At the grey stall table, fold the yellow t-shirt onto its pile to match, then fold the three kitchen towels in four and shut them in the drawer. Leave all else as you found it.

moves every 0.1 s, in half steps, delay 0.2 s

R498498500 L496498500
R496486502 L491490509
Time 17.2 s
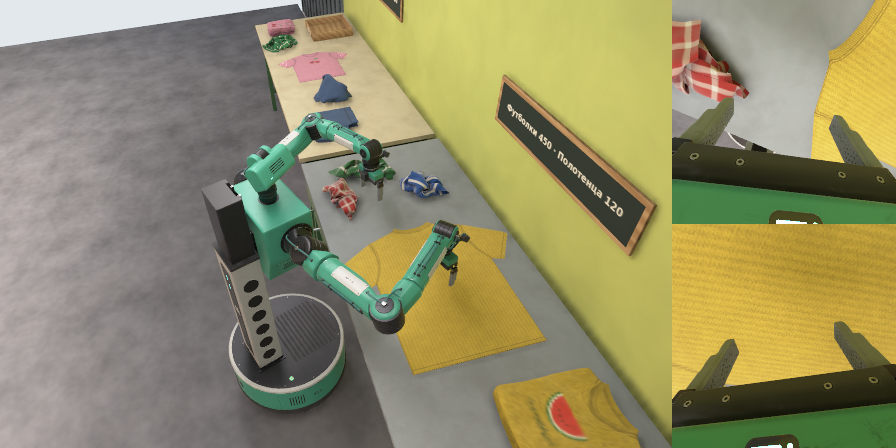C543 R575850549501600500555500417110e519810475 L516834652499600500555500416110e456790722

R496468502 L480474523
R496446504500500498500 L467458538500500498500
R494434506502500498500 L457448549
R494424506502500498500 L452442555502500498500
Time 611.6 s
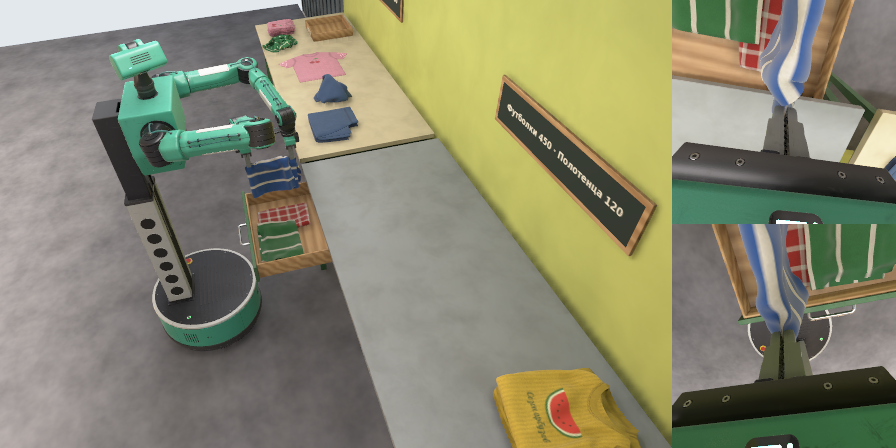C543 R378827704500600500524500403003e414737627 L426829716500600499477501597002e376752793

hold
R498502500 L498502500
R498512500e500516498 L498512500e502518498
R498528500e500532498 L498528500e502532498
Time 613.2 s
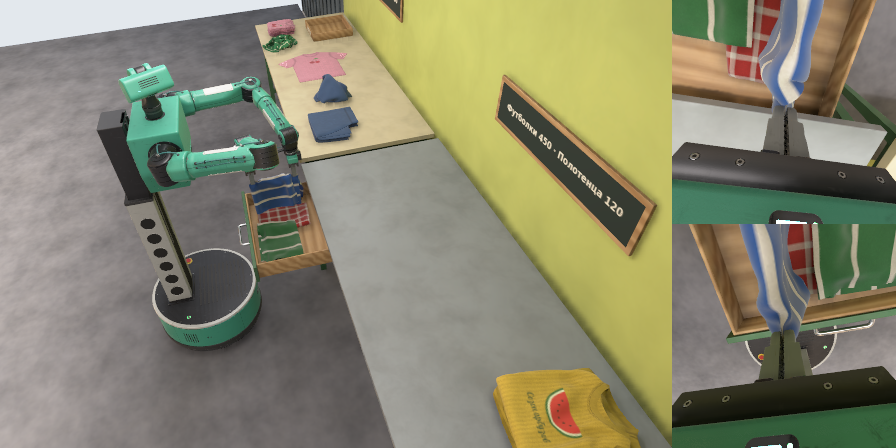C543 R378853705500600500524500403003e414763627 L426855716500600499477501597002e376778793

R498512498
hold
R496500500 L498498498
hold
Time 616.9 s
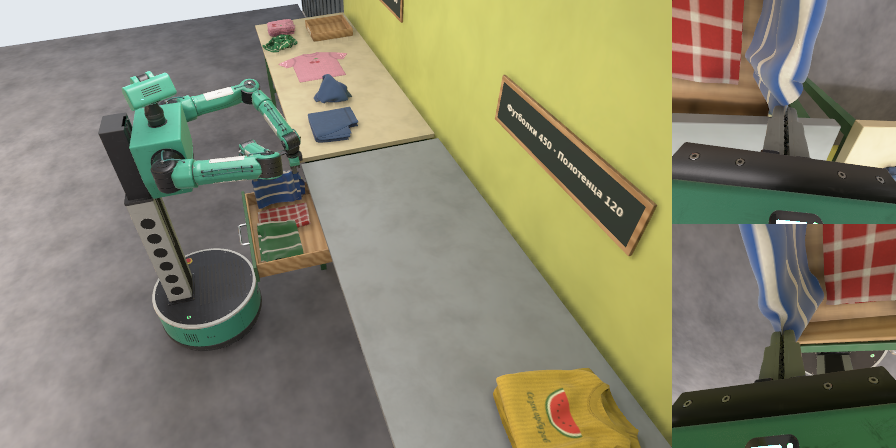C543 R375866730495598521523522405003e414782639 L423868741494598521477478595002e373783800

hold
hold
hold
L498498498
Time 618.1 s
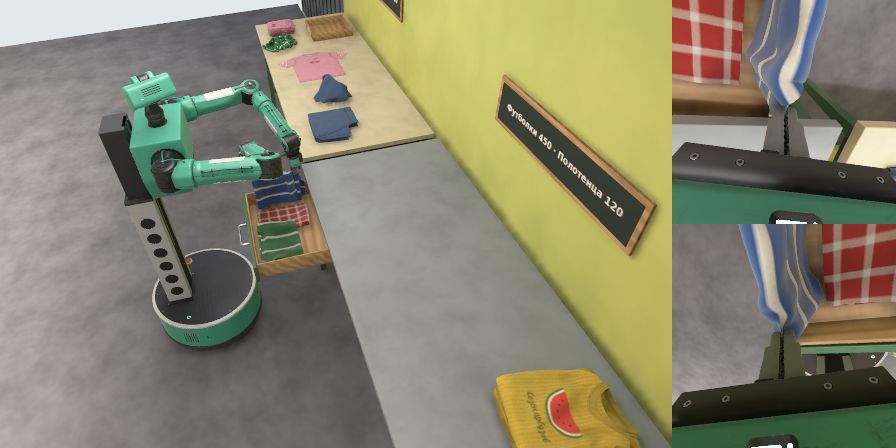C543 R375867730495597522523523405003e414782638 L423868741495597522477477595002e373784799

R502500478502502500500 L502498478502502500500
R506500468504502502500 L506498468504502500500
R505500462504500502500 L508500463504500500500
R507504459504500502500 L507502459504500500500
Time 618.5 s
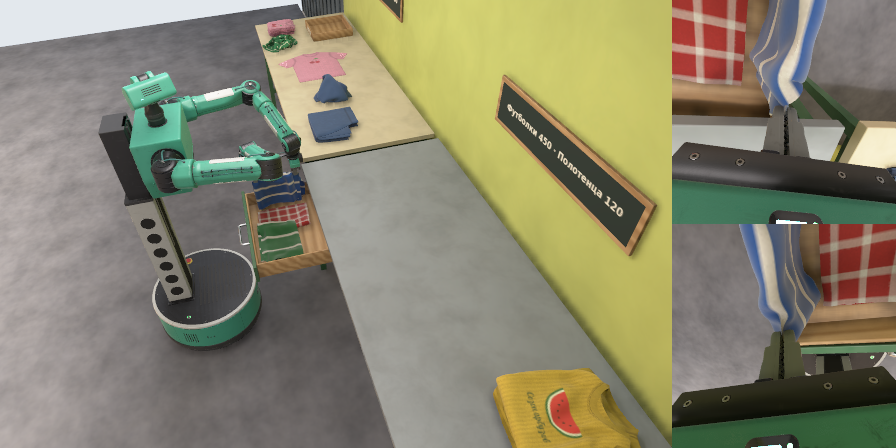C543 R376867728495597522522523405003e414782636 L424869739495597522477477595002e374784797

R507506457504500502500 L509504457506500502500
R507508457504500502500 L509506457506500502500
R507510457504500502500 L509510457506500502500
R507514457506500502500 L507514459506500500500
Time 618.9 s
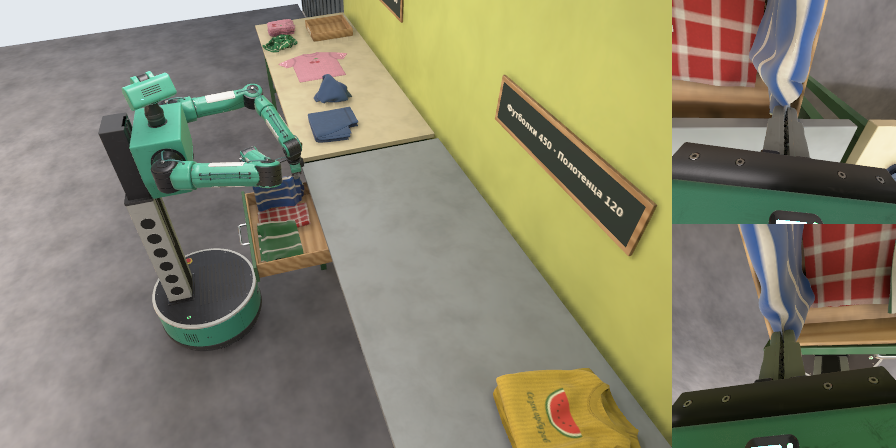C543 R378868720494597525522526406003e414783625 L426869731494597525478474594002e378785789

R507516459506500502500 L507516459506500500500e516512447
R507518459506500502500e492508448 L507516461e515512449
R507520461 L510518463504500500500
R508522465504500502500 L508522467506500502500
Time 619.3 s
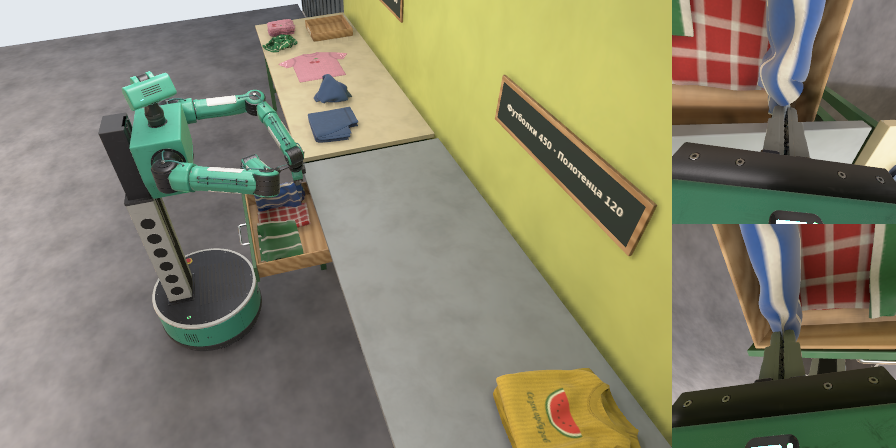C543 R380871711493595529522530407003e413786614 L427872723493595530478470593002e381788779

R504526468504500502500 L506528468506500502500
R504528468506500502500 L506528468
R504530468 L506528470504502500500
R506532470504500500500 L506530472504502500500
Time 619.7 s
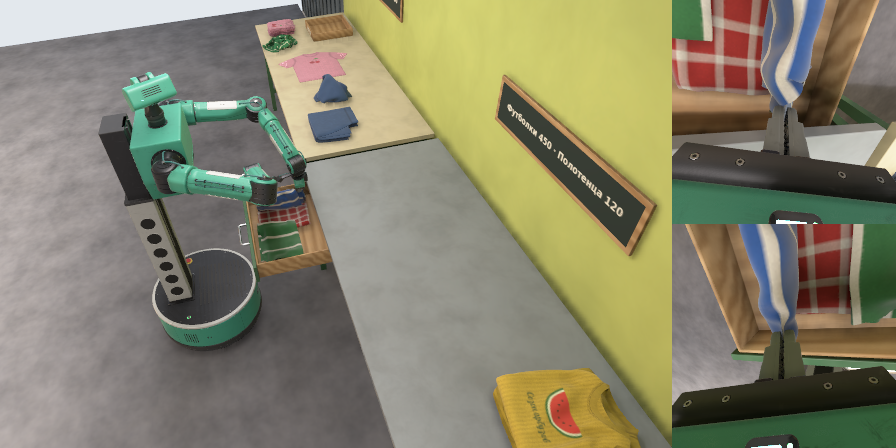C543 R381876703492594532522533408003e411788604 L429877715492594533478466591002e383792768

R504532472 L506532472504500500500
R504534474502500500500 L506534474
R502534476502500502500 L504534476502500500500
R502536478 L504534478
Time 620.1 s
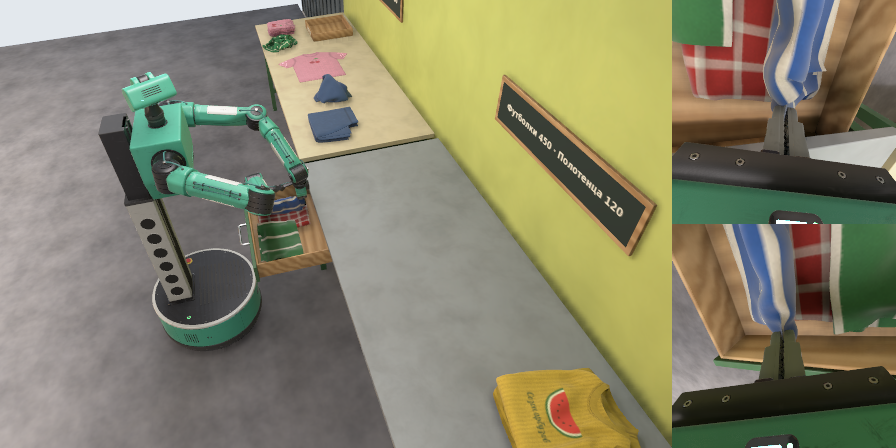C543 R383882697492593535522536409003e408792596 L431884708492593535478464591002e384797759

R502536478 L505534480
R501534480 L503534482e495524460
R501528484 L501528486
R501522490e498506498 L501522490
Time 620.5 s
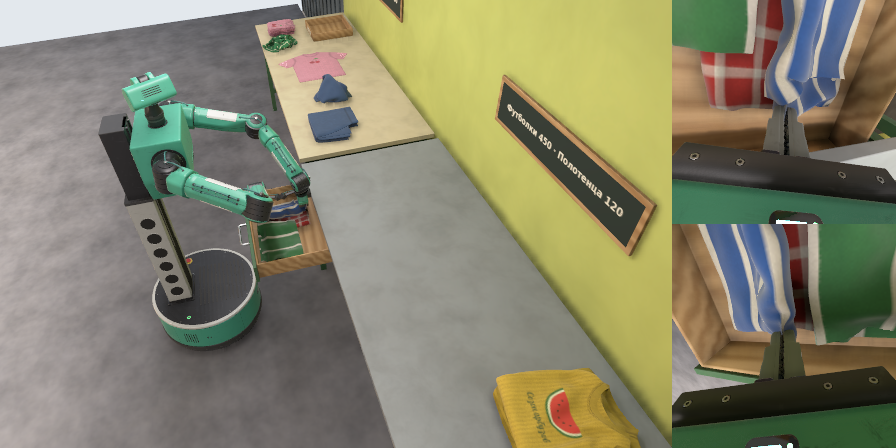C543 R384890692491593536521537410003e406796592 L432891703491593536478463590002e383804750

R499518492e500502500 L500516494
L500508498
hold
hold
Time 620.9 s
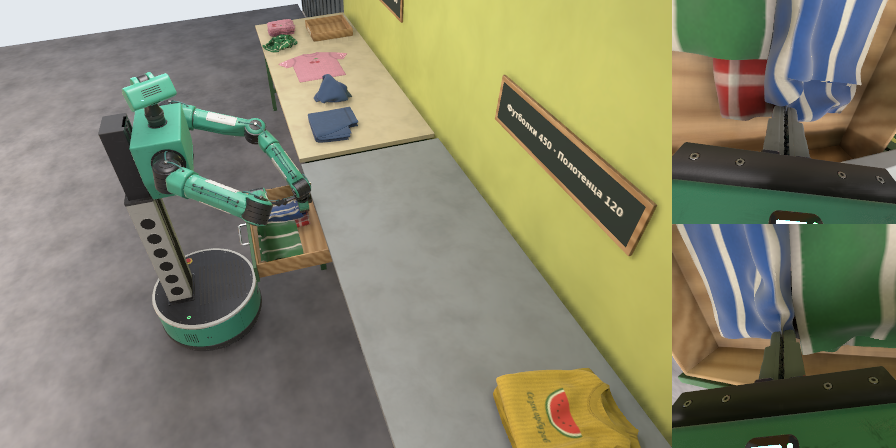C543 R385895689491593536521537410003e405798590 L433897701491593536478463590002e382807745

hold
hold
R500500494 L500500494
R501500488 L503504488
R501500484 L503504482
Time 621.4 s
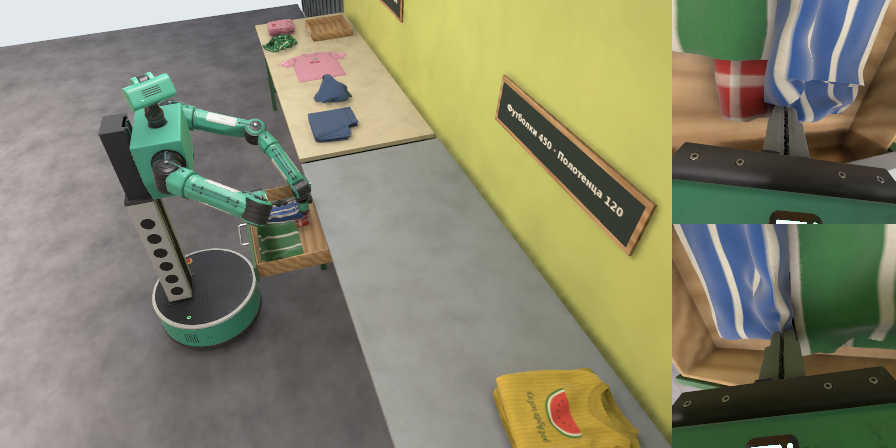C543 R385896689491593536521537410003e405798590 L433897700491593536478463590002e382807745

R501500484502498500510 L503502482502500500510
R501498484500498500508 L501498486500500500509
R501496486500500500510 L501494488500500500512
R499492490 L501492492
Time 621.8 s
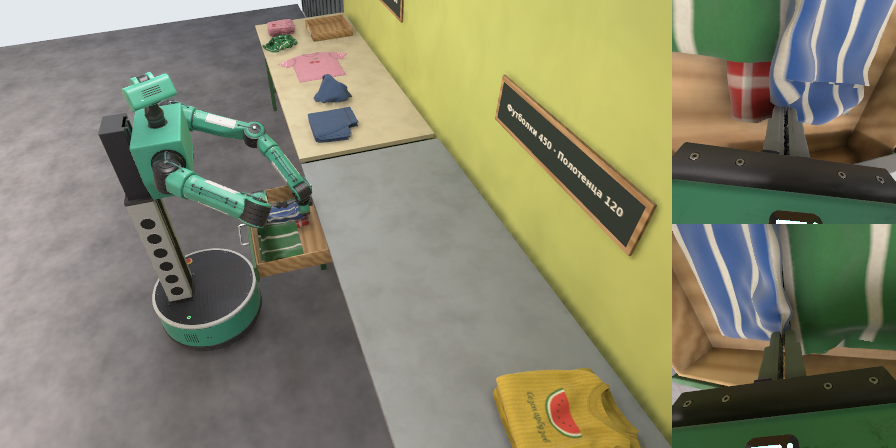C543 R386896686491593537522538410012e404798587 L434898697491593537478462590010e381809740

R499492490 L499492490
R501492490 L499492488
R501494488 L501492488
R503492484498500498500 L503490484498500498500
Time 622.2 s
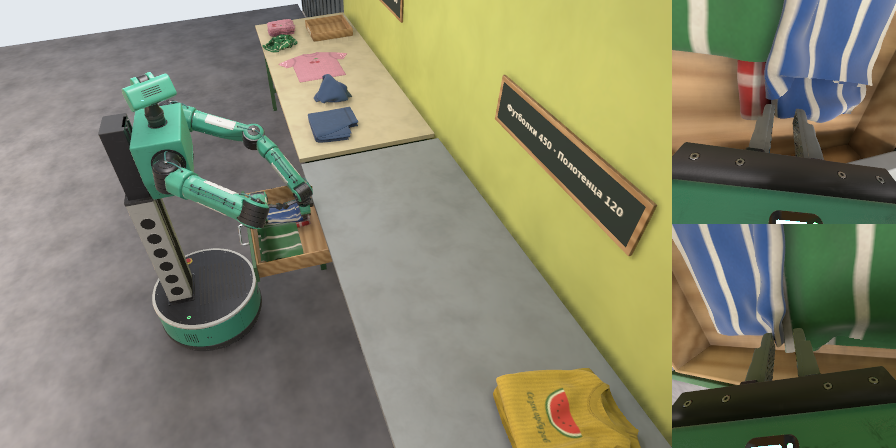C543 R386895683491593537522538410022e403796584 L434897695491593537478462590022e381809737

R504488478496500498500e489496479 L502488478496500498500
R506482472494500498500e484494467 L504482470494500498500
R506474468490500499504e486486469 L506472468490500497504
R506456470486500497500 L506456472486500497500
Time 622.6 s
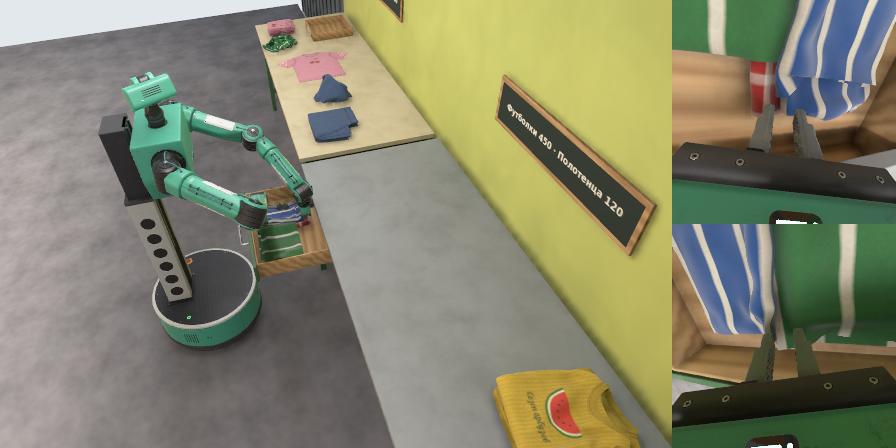C543 R387893679492593536522537409022e401795581 L435896691492593535478464591022e380809734

R505444480484500495500 L503442480484500495500
R499448488486500497500 L497444492486500497500e513464537
R496458496488500499505 L494452502488500497505e511466541
R492456497488502497500 L491450513488500497500
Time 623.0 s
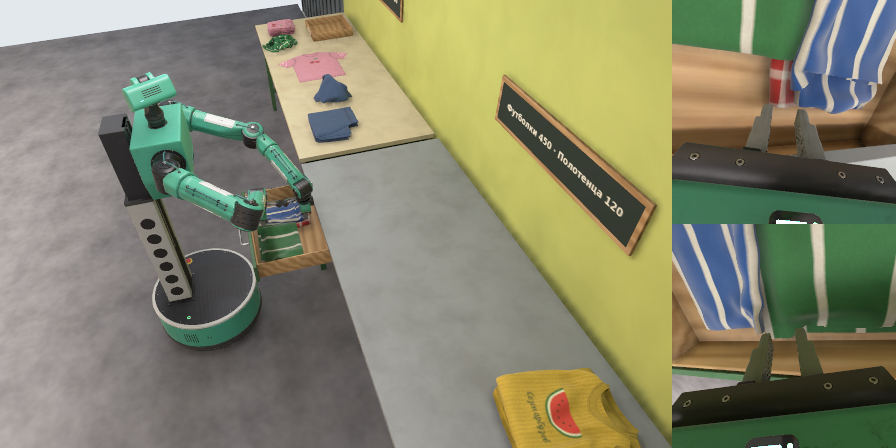C543 R389886673494596528522528407026e399790577 L437888685494596527477472593026e382804736

R490446497486504497500 L487440519484500497500
R486440497486506497500 L484436527484500497500
R484440495486506497500 L480440533486500497500
R479442491484510497500e507458518 L479446540486500497500e495468580
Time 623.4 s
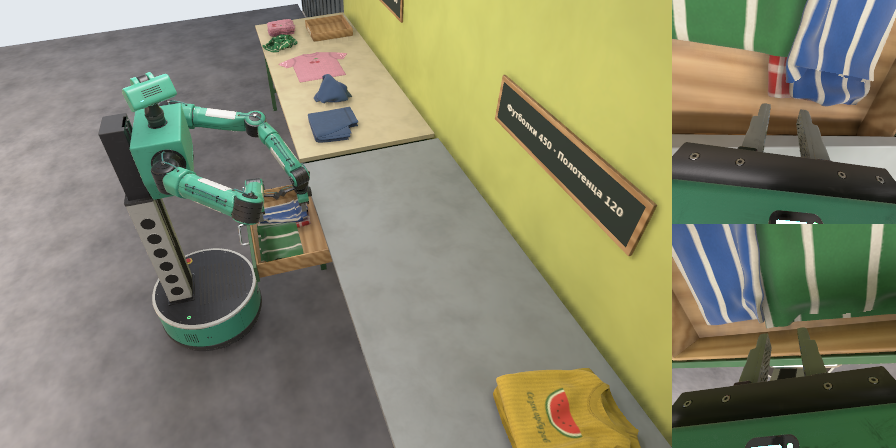C543 R388876672496598519521519404031e400783578 L435877686496598518477482596031e384796749

R479444489484512497503e507460520 L479450544486500497503
R477444488486514497500e503462516 L477452550488500497500
R475446488486514499500e503464512 L477456548488500497500
R479458489488512499500e505470510 L482464537490500499500
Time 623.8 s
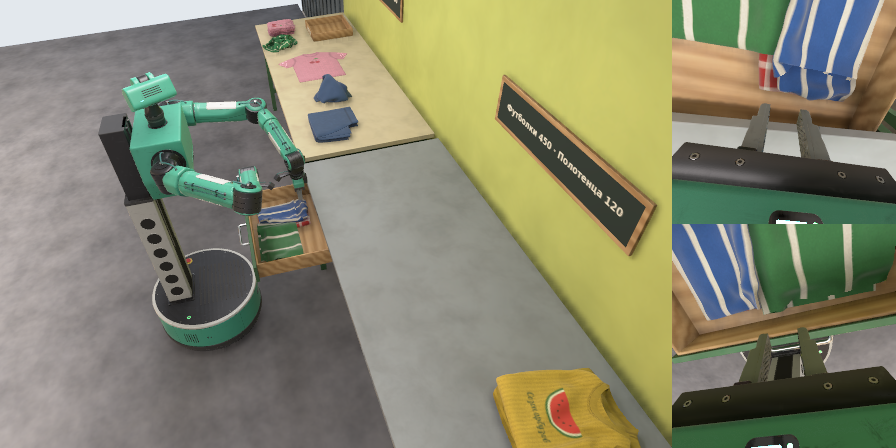C543 R384864670499600509515509401034e402775581 L432866694499600508477492597034e384789767

R485472493492508499500e503480510 L488476525494500500500
R492486497 L493488513
hold
hold
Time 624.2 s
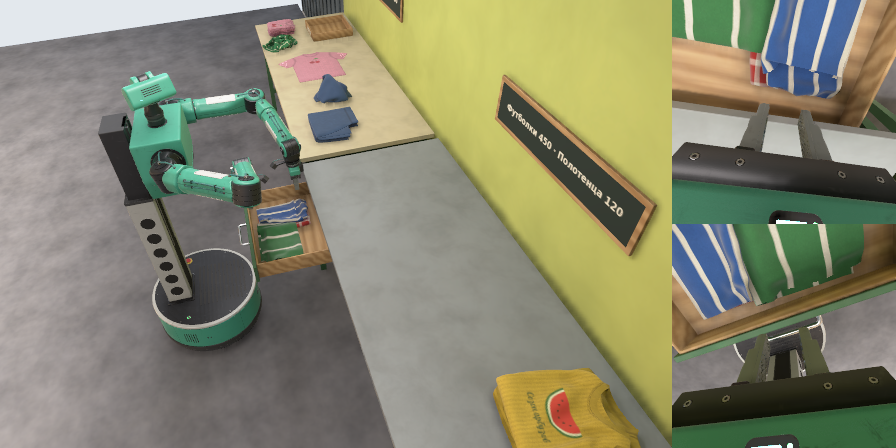C543 R380855668500600501506501400034e402769583 L429859702500600501477499597034e381785780

hold
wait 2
L496498504
R498498504
hold
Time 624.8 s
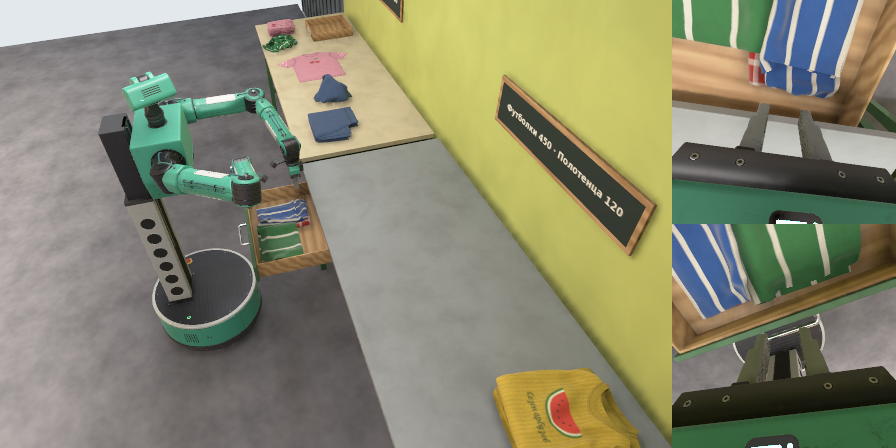C543 R380855667500600500506500400034e402769583 L428858702500600501477499597034e381785780

R496498504 L498498502
hold
hold
L496502506498494498500
